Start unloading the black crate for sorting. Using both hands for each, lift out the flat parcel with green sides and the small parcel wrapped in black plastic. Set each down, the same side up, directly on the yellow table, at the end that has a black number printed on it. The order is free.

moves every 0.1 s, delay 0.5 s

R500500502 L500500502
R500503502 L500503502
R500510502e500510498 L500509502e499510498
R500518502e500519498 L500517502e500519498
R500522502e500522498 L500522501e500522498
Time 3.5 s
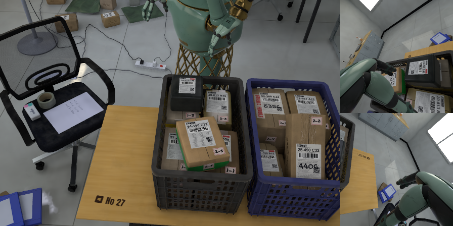C547 R486668541500600500425500434081t513490603i518589604m503590605e482640607 L543671490500600500575500566081t513510603i518411604m503411605e535639549

R500522502e499521498 L500522501e500521499
R500519502e500521498 L500518502e500520499
R500511502e501516498 L500510503e501516498
L501503502
L501500502
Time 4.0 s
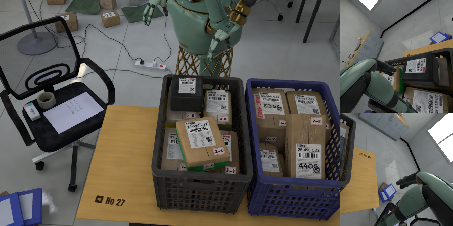C547 R486675541500600500425500434081t513490603i518589604m503590605e481646607 L542679490500600500575500566081t513510603i518411604m503411605e535645549

hold
hold
hold
Rt512507502i500505498m500502500
Rt538530498i502515492m500512498
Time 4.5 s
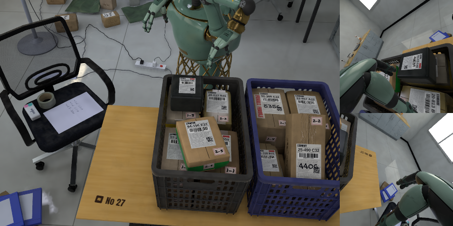C547 R486680541500600500425500434081t513490603i518589604m503590605e482652606 L543684491500600500575500566081t513510603i518411604m503411605e535651549

Rt550556484i503522487m500526491
Rt537574467i504525481m500532484
Rt504573461i503518485m500526484
Rt488550470i502511490
Rt483526484m500507494
Rt489508497
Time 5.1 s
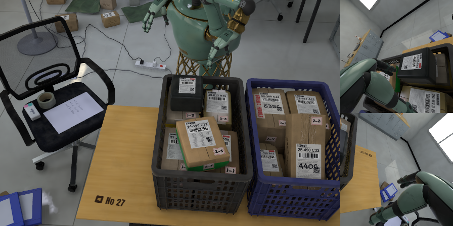C547 R486680541500600500425500434076t546513603i519600599m503601603e482652606 L543684491500600500575500566081t513510603i518411604m503411605e535651549

R500501502t493504499i500500499 L501500500
R500503502499497499500i500500499 L506503489500497502500
R501505502497493498500 L511506475500495505500
R502507501496490497500i501504495 L514509462500492507500
R503509501496488496500 L515512455501489509500
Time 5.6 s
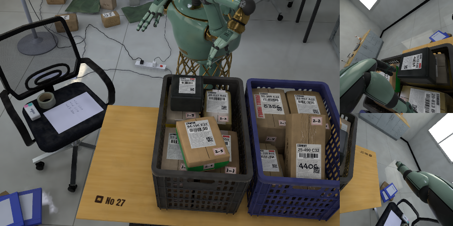C547 R486680541500600500425500434025t551585562i522618585m503628586e482652606 L543684491500600500575500566081t513510603i518411604m503411605e535651549

R503511501495486495500 L512514452501487510500
R504513502494484495500i500503496 L508516452500485510500
R506514503493483496500 L504516456500483509500
R507514503493483497500 L500515459500482509500
R508513502493484498500 L498514461499482508500
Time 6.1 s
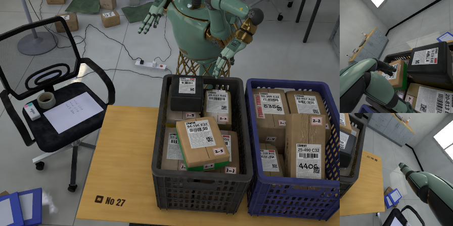C547 R487684540505600495435500424023t547587562i522617585m503629586e475653610 L548688474489599502566506575081t513510603i518411604m503411605e543653535

R509513501494484500500 L498513463499482506500
R509514501494484501500 L499512465498481505500
R510514501494484501500 L499511467497480504500
R510513502494485502500 L499510471497480502500
R510513502494485504500 L499509476496481501500
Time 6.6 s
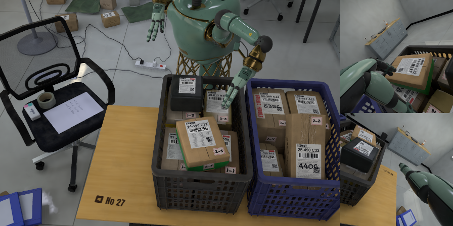C547 R490691540514598485463492408023t547587562i522618585m503629586e463658616 L549696449473596498539513591081t513510603i518411604m503410605e549663519

R510512501495486504500 L499508482495481501500
R509511501496487504500 L499508487495482501500
R507510501497488504500 L500509493496484500500
R506508501497490503500 L500508498496487500500
R504505501498494502500 L500505501498493500500
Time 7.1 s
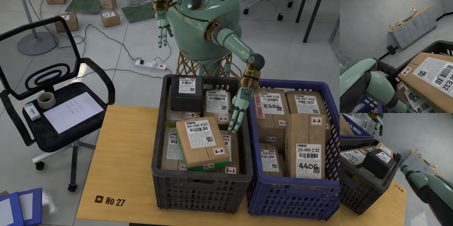C547 R496699539515597479493480402023t547587562i522618585m503629586e456662616 L549703430471594484503517598081t513510603i518411604m503410605e546672511

hold
R501500502
hold
L500499502
hold
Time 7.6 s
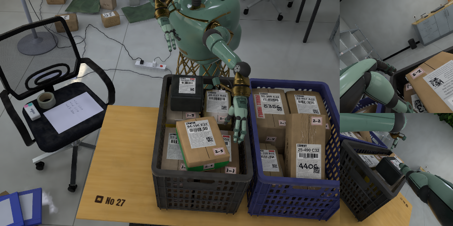C547 R499703539513596476514474404023t547587562i522618585m503629586e454665614 L549707425476593471477523595081t513510603i518411604m503410605e537675512

R499500503
hold
R500500503
hold
hold
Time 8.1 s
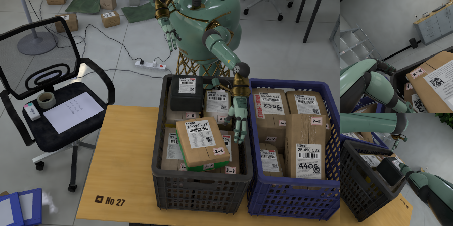C547 R500703539513596476514474404023t547587562i522618585m503629586e454665614 L549707425476593471477523595081t513510603i518411604m503410605e538676511

L500509502499499500500
L500519501
L500527501
L500531501
L495523501
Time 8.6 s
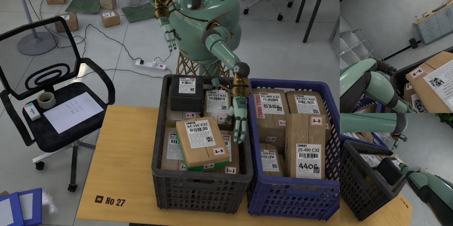C547 R499703539513596476514474404023t547587562i522618585m503629586e454665615 L549707425476593471477523595081t513510603i518411604m503410605e538676511

L489513501
L485505501500503500500
L482501502500507500500
L479500503500510501500
L477500502500512501500
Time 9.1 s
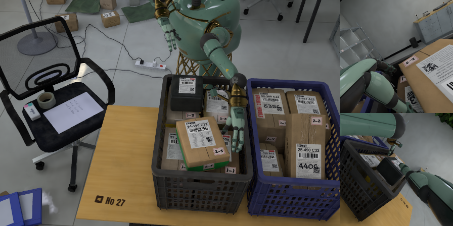C547 R499703539513596476514474404023t547587562i522618585m503629586e454665615 L548720424476592470476524594081t513510603i518411604m503410605e535680510

L478499502500512501500
L480499503500511501500
L484500503500508500500i501501501
L490500503500505500500
L495499503500503501500
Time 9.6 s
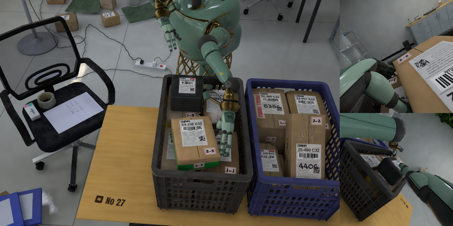C547 R499703539513596476514474404023t547587562i522618585m503629586e454666615 L537722424472592474490524597081t512510603i517410604m503410605e534681510

Li501501500
Li501500500
L500500503i501499500
Li501497499
Le507497499
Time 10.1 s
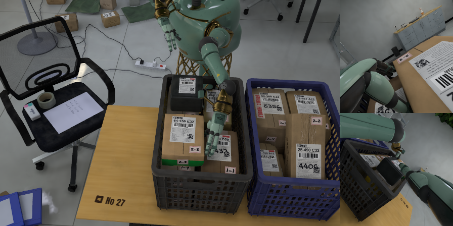C547 R499703539513596476514474404023t547587562i522618585m503629586e454665615 L530722424468592479502523597081t512510603i517412605m503410605e535682509

Le511494499
Le511495498
R502502501 L502498502i501499500e510497498
R505506497500497499500 L505495502e508499498
R507510493499495499500 L507489504499500500500i500499500
R509514491498493499500 L505478507498499500500i499501500
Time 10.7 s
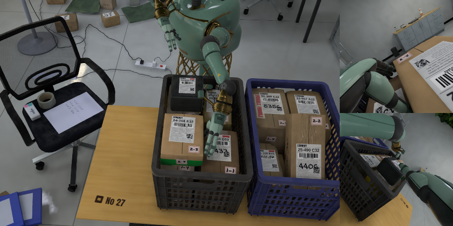C547 R499703539513596476514474404023t547587562i522618585m503629586e454666615 L529722424467592479502523597081t513510603i518411604m503410605e537680509

R510515490498492499500 L502469510495497500500
R508513492498493499500 L497470515490495502500
R506510494497495500500 L492475521486492503500
R505509495497495501500 L489482527487491502500
R505508496498496501500 L488488531490491502500
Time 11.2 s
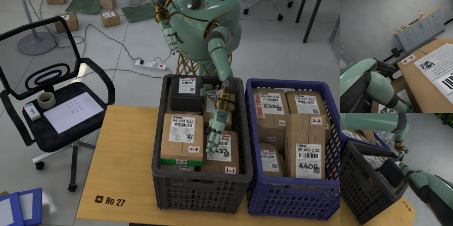C547 R502708536516596476520473406023t547587562i522618585m503629586e453668610 L532716424468592477502525597081t513510603i518410604m503410605e541675511

R506509496497497503500 L482489535492490502500
R507510496497498504500 L475487539494489501500
R507509497497499505500 L474487538499490500500
R506507498497500505500 L478489534503493500500
R506504498498500504500 L485491527504495500500
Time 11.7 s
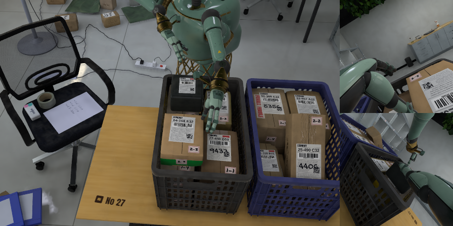C547 R506713531518595474531470410023t547587562i522618585m503629586e453671604 L527703435469583453486545588081t513510603i518411604m503410605e533661528

R505503498498501503500 L489492521505496499500
R503504497498501504500 L489493520506497499500
R503504495499501504500 L487494521507497498500
R503504492499502505500 L489499519509496497500
R502505491498502505500 L492503514510496498500
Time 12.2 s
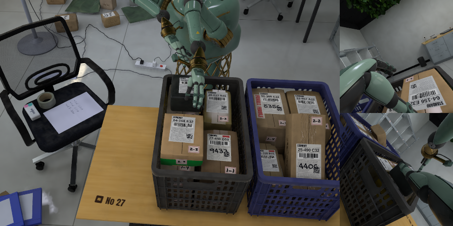C547 R509718529511595470535468412023t547587562i522618585m503629586e457671599 L516697453477582447471547584081t513510603i518411604m503410605e523658549

R502503495498501503500 L496503508506497499500
L499502503502499499500
R500500502 L500500502
hold
hold
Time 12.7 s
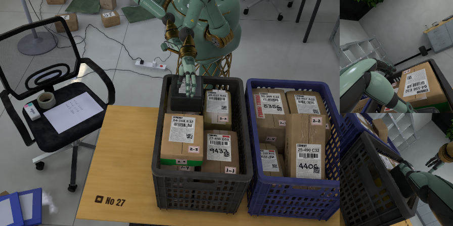C547 R510720524502595468535469412023t547587562i522618585m503629586e461671594 L510696463484589458466535587081t513510603i518411604m503410605e533652552

hold
L501500502
L501499503
hold
hold
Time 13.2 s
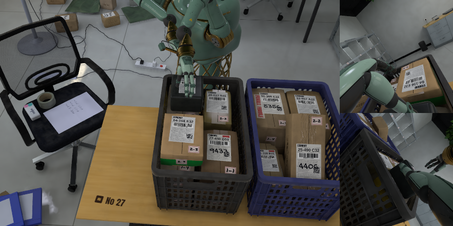C547 R510720524501594467535469412023t547587562i522618585m503629586e461671594 L510696464485590460466534588081t513510603i518411604m503410605e533652551

L500500502
hold
Lt503499501
Lt526483502i501491496m500494499
Lt547457492i503479488m500485496
Lt547433476i504473482m500470488
Lt521423461i504477481m500471486
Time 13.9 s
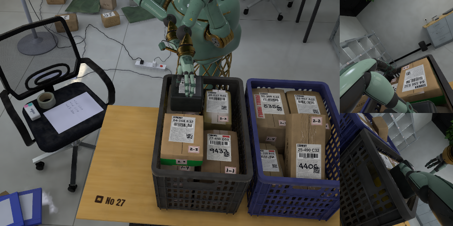C547 R510720524501594467535469412023t547587562i522618585m503629586e461671594 L510696464485590460466534588081t513510603i518411604m503410605e533652552

Lt491437464m500476485
Lt481461476
Lt489485491i500501501m500497496
Lt495496499i499514510m500507505
Lt501502502i498534513m501527513
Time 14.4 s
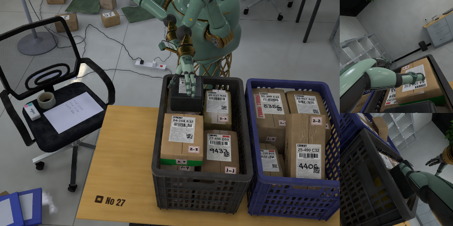C547 R510720524501594467535469412023t547587562i522618585m503629586e461671594 L510696464485590460466534588054t567452586i521386588m503384596e533652552

Lt501503503i497541507m501545509
Lt501503503i498536498m501544502
Lt502502502i499522493m500532494
Lt503502501
Lt502502500m500506497
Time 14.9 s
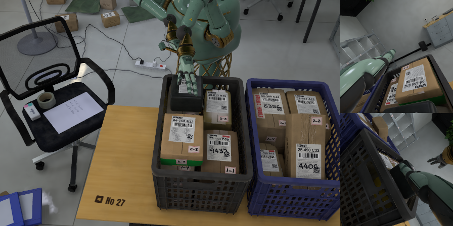C547 R510720524501594467535469412023t547587562i522618585m503629586e461671594 L510696464485590460466534588015t551415564i521395592m503381594e533652552

hold
L501502502501501500500t501501500
R500501501 L501506502505502501500t501501500
R501502501 L502513502508503501500
R501503501 L503521502509504501500
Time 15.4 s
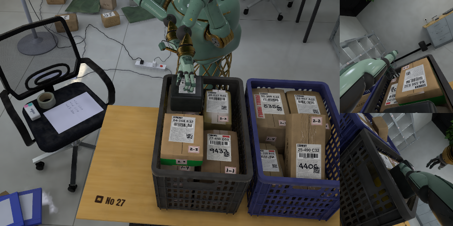C547 R510720524501594467535469412023t547587562i522618585m503629586e461671594 L510696464485590460466534588000t554419567i519432588m504429594e533652552

R501503500500500501500 L502526502508504501500
R501504498 L501528502
R500504497 L500526503502501500500e489507492
R499503498499501500500 L499521504e490506494
R500503496 L501515506
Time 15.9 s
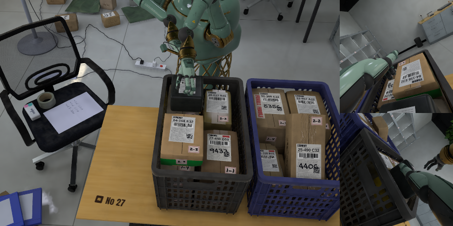C547 R511721523501594467535469412023t547587562i522618585m503629586e461672593 L511702464483594470470524592000t554420567i519433588m504429594e537651547

R500503492 L502507509
R500502491 L501502510
R500501492 L501500510
R500500493 L501500509
R500500495m500501499 L500499507
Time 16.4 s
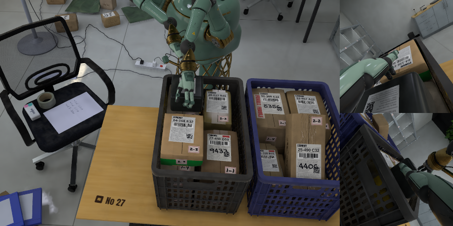C547 R510723521500594466535469412023t547587562i522618585m503629586e462673591 L511715465482595475472519594000t554420567i519433588m504429594e532653545

R499501497m499501499 L500500506
Rm497501498 Lm499504499
Rm496502498 Li499505499m499506498
Rm494502497 Li499506498m499507498
Rm493502497 Lm499508498
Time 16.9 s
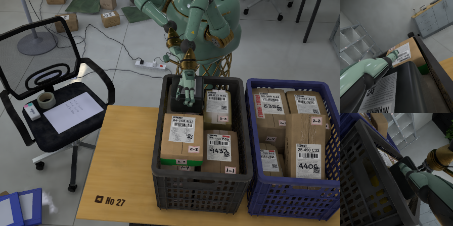C547 R511724516500594466535468412023t547587562i522618585m507627588e464674589 L511716469481595475472519594000t554420567i520430589m504426594e531653548

R500499500m494505494 L501498504i499507498m499509498
R500496500m493504495 L501494506
R499491500m492505493 L500489507i500507498m500509497
R498486501m487505492 L500485506i500507498m500510497
R497483502m490508490 L499482506i500507498
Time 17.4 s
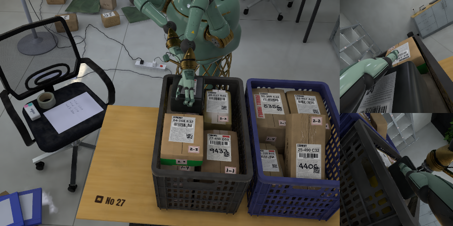C547 R510723515500594465536467413022t547588562i522618585m509626589e464675589 L511716469481595475472519594000t554420567i519429588m504425594e532653549

R496482502m485509488 L497481507i499507498m499510497
R495486501i500499500m488509487 L497485507m499510497
R496493500i500502497m484510485
Rm486511484 Li500506499m499511497
R499499499m485511485
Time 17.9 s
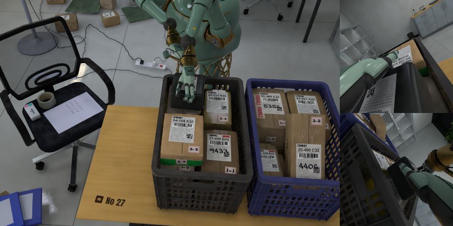C547 R510718516500594465537468413020t547588562i522618584m511622593e465671591 L511710470481595475472519594000t554420567i520432588m504427593e537651550

Rm485514483 Lm500510497
Rm485515483
Rm488518481
R498498500m490519480 L499498505
R492493503m490520479 L493494509500500500500i499506499
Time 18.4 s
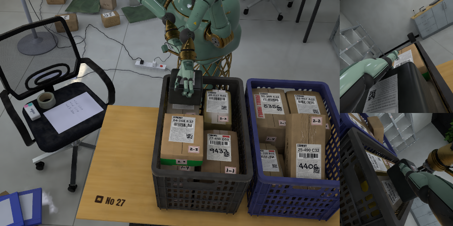C547 R509714516500594466536468413018t547587562i522618585m506618593e465669593 L510706471482595476473519594000t554420567i520433588m504429593e539650550

R484488507501503500500m491520478 L484490514
R475487513m492520478 L473491519499500500500
R467488518501504500500m493519478 L464494525499501500500i499507498
R462491521502505500500m494518478 L459496529i499508497m499512497e482506508
R460495522503506500500m494515478 L457499531499501500500m499513496e482507505
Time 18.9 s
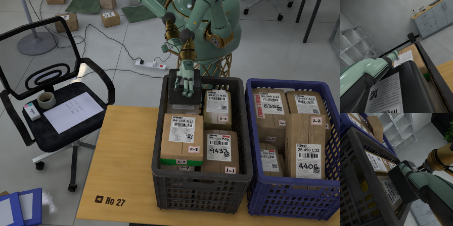C547 R508713517500594466536468412018t547587562i522618585m498618592e464668594 L509705471481595476473518594000t554420567i520432588m504428593e539650550

R461501522504507500500m494511480 L457501531499502500500i499510496e482508501
R462506522505507500500m494505488 L458501530i499510496m500512495e483510496
R463509522505508500500i500499500m493503492 L459506528499501501500e480512494
R465515521506509500500m493501496 L460512528498501501500i499509496e477515494
R470525519506509500500i500503497m492498503 L466522525497501501500i499508496e476518494
